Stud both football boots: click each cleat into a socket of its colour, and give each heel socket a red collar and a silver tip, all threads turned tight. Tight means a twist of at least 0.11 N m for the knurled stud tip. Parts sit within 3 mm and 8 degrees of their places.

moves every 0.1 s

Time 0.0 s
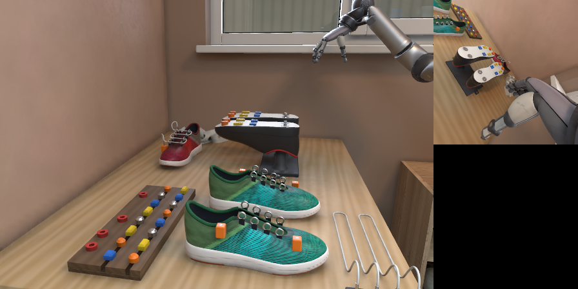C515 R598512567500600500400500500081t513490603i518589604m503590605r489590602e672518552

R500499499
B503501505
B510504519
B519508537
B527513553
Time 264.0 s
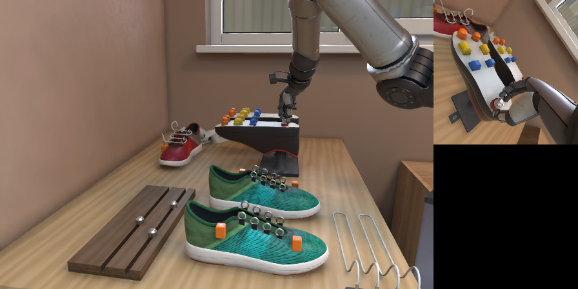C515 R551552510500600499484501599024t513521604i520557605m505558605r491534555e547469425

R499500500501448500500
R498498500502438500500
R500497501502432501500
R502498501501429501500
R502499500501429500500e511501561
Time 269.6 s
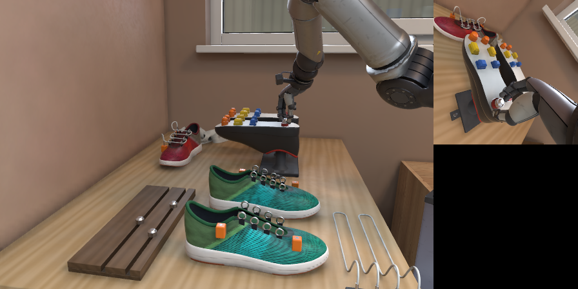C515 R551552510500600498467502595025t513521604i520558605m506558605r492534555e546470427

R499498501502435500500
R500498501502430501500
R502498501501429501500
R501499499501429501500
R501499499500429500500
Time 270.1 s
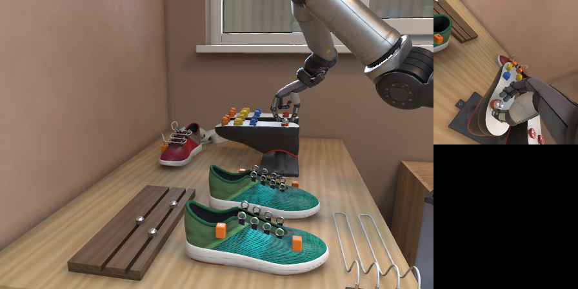C515 R551551511500600500403500526025t513521604i520558605m506558605r492534555e548469449

R501500498500430500500t500501500m500499500e502519545
R501499498500430500500t500505500i500495500m500495500e497524538
R501500498500430500500
R500499499500444500500t500505500i500495500m500495500
Rt500504500i500495500m500495500
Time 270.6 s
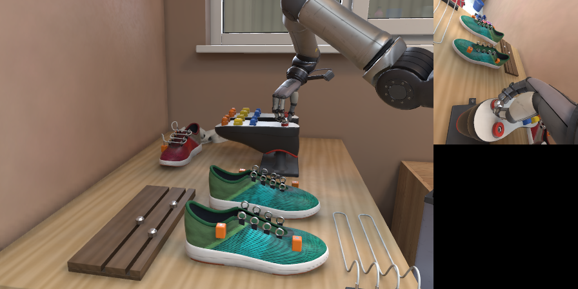C515 R551552511500600500422500438015t513526605i520553605m506553605r492534555e548476464

R500499498500489500500t499502500i500495500m500495500
R500499498500501500500i500499499m500499499
R501499498500518500500t500506498i499498499m499498498r500500499e497500495
R501499499500538500500t501511497i499497499m499496498r500500497
R500499499500557500500t501512496i499496499m500495498
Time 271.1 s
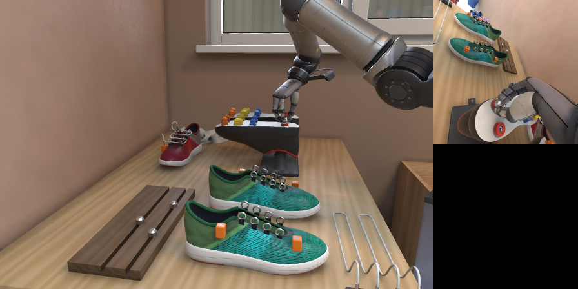C515 R551552511500600500416500446012t512527604i520551605m505552605r492534554e548476463

R500499499500567500500i499495499m500494498r500500498e493489468
R500499499500570501500i499494498m500494498r500500498
R500499499501571501500t502511497r500500498
R500499499501570500500r500500498
R500499499500570500500
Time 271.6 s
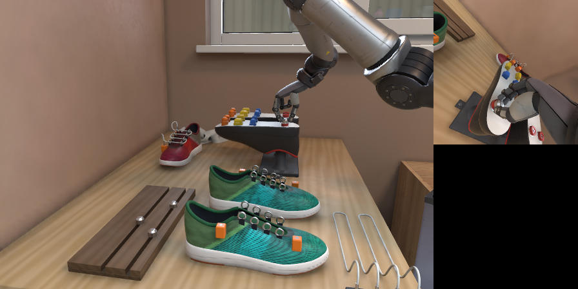C515 R551552511500600500408500540011t513527604i520550605m505551605r492534551e545472447

R501499499500570500500r500501498e487509437
R501500499500571500500
R501500498500565500500e500504451
R501499499501556500500r500501498e506497466
R501499499501548500500
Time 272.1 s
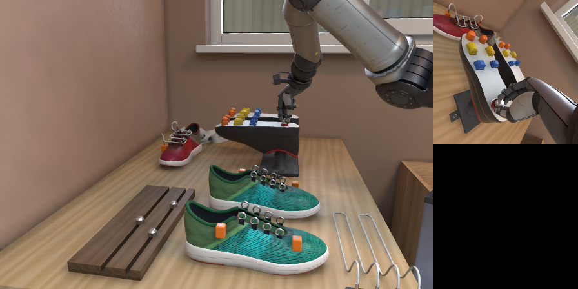C515 R551552511500600499485501599011t513528604i520551605m505552605r492535548e543473425

R500498500501544500500
R500499500501546500500
R501499500501549500500
R501499500501555500500e470580492
R501499500501562500500
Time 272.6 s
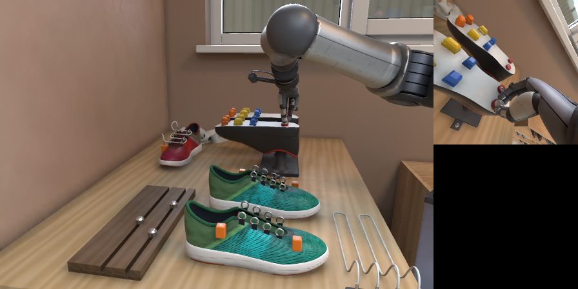C515 R551552511500600499543501590011t512528604i520551605m505552606r492536547e534494416

R502499499501568500500
R502499499501571500500
R502499499501560500500e491526540
R502499499500539500500
R502499499500518500500
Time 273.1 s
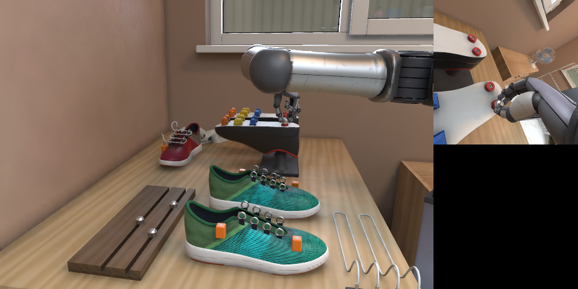C515 R551552511500600500597500524011t513527604i520551605m505551605r492536547e528511427

hold
hold
hold
R501499499500499501500t502509498i499496499m500496498
R501499499500497501500t501503499i500499499m500499499
R501499499500495501500t500499500i500501500m500501500
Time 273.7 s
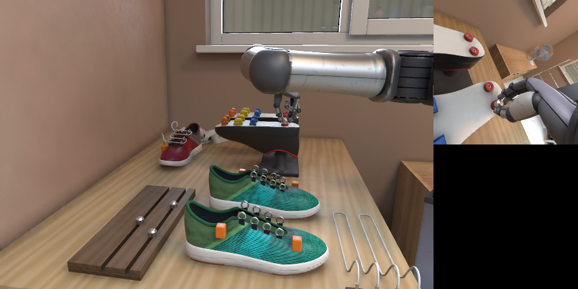C515 R551552511500600500597500522012t513527605i520551605m505551605r492536547e528511429

R501499499500490500500t500498500i500502500m500502500
R501499499500475500500t500497500i500503500m500503500
R501499499500459500500t500496500i500504500m500504500
R501499498500446500500t500496500i500505500m500505500r500499504e508478465
R501499498501441500500r500498505
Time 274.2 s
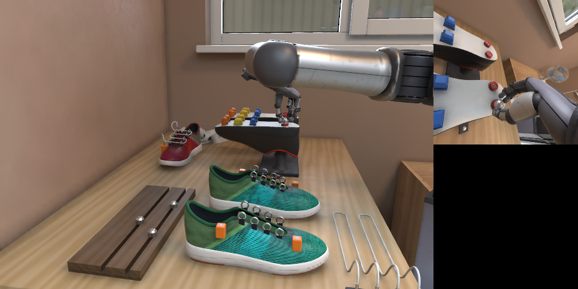C515 R551552511499600499582501558022t513522605i520556605m505556605r492535548e530507421

R501499499501441500500r500498505
R501499500501442500500t500505500i500497500m500496500r500499505e522431495
R501498500501447499500t500507500i500496500m500495500r500500504
R502498500501452499500i500496500m500495500e534422522
R503499500501458499500t500506500i500496500m500499500e530440526
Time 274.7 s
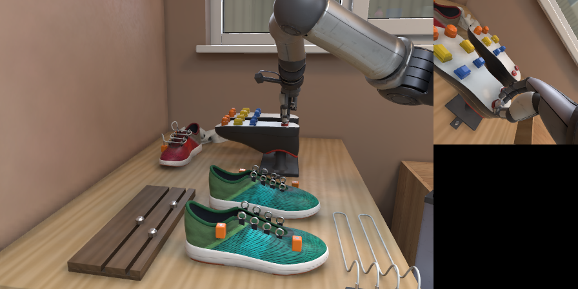C515 R550552511499600499516501599015t513526605i520554605m505554606r492533555e539481419

R503499500501472499500t500505499i500496500
R502500500501486499500t500500499i500495500
R501499500501498499500t499504499i499499500m500498500
R501500499500505499500t499509498i499498499m500496499r500500499
R501499499500516500500t499513496i499497498m500495498r500500497
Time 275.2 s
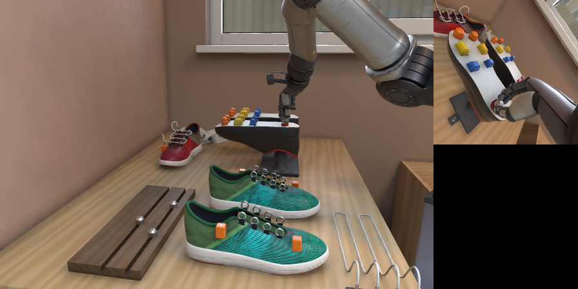C515 R551552511500600500494500600013t514527605i520552606m505552605r492534556e543472423

R500499499500527500500t500513496i499496498m500495498
R500499500500537500500t500513496i499495498r500500497
R501499500500546500500
R502499500500554500500t501509497i499497499m499496498r500500498e471578493
R502499500501560500500t502509497m499495498r500500498
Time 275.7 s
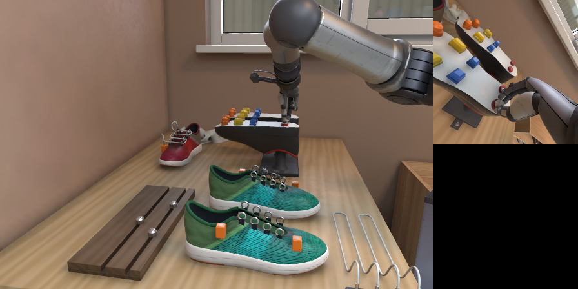C515 R550552511499600499543501590011t511529604i520552605m505553605r492534551e534493416

R503499500501562499500r500500498
R503499500501563499500t503510497i499496499r500500498
R503499499501560500500t504511497i499495499m500494498r500501498e491526538
R502499499501543500500t504512497
R502499500500524500500t505513496m500496498r500501499
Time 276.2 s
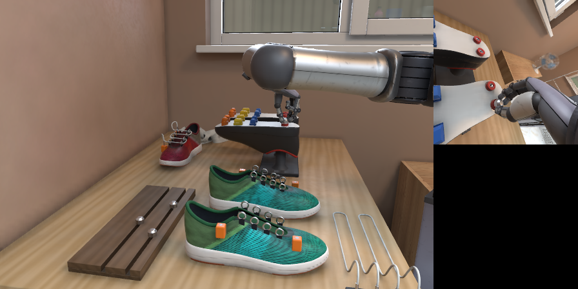C515 R551552511500600500594500535011t511528604i520552605m505551605r492534548e528510426

Rm500498499r500501499
hold
hold
hold
R502500500500499502500t503507498i499497499m500499499
R502500500500497502500t501500500i500499500m500499500
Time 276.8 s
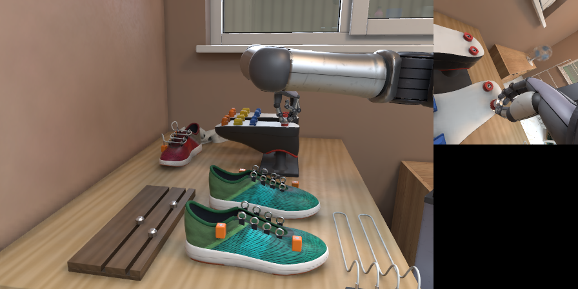C515 R551552510501600500598499522010t510528605i520552605m505550604r492535547e528510429

R502500500500495501500t500499500i500502500m500502500
R501500500500490501500t500498500i500503500m500503500
R500500500500474501500t501497500i500505500m500505500
R500500500500456501500t501494500i500505500m500506501r500499502e505487469
R500499499500442500500t502495500i500503500r500499504
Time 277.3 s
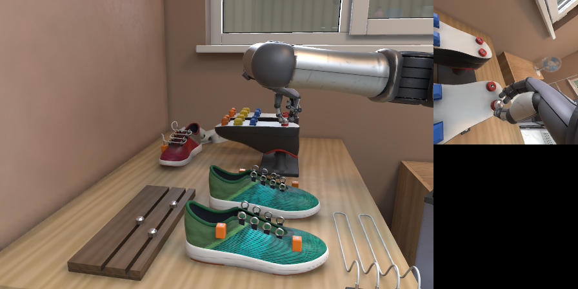C515 R551552511499600499589501545021t510523605i520557605m505555604r492535548e529508424

R501498498501437500500t502507500i500495500m500497501r500499508
R501499499501439500500t502508499i500495500r500499506
R501499499501442500500t501508500i500495500m500495500e526426499
R502499500501455499500t500506500i500495500m501499500
R503498500501473499500t500501500i500499500m500499500
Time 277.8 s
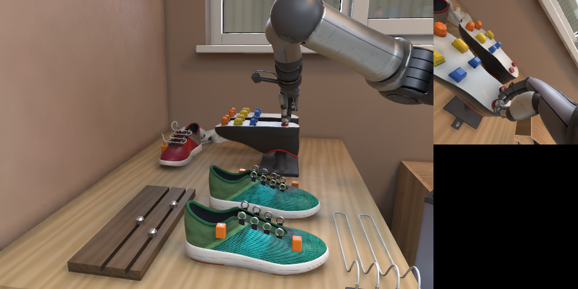C515 R550552511498600499532501595013t513527605i520553606m505553606r492534555e537485418

R502499500t501509496i499496498m500494497r500500499
R501499500501498499500t501518493i498492497m500491496r500500497
Rt501518493
R501498500500502500500r500500498
R501498500500503500500r500500498
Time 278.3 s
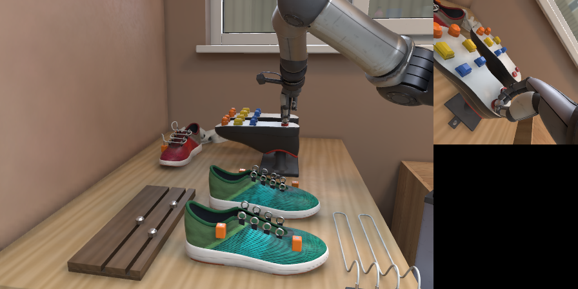C515 R551552511500600500518500598011t513528604i520552605m506551605r492534552e539480419

R501498500500503500500r500500498
R501498500500508500500t501518493i499492497m499492497r500500498
R501499500500517500500t501521492i499491497m499491497r500500498
R501499500500526500500t501518493i499492497m499492497r500501498
R502499500500532500500t502521492m500491496r500501498
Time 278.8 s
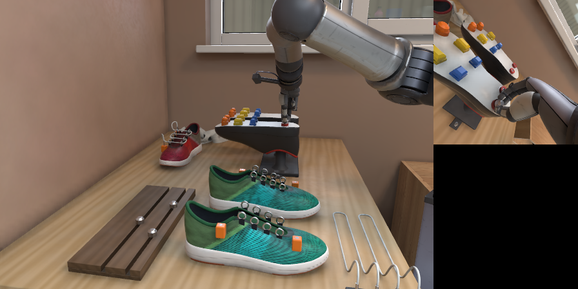C515 R550552511500600500533500594010t511528604i520551605m505551605r492534549e536488416

R502498499500534500500t504523490i498491497m500490495
R502498499500534500500t505524490m500489495r500501499
R502498499500534500500r500501499
R503498499500534500500t507523490m499488494e491530515
R503498499500534500500
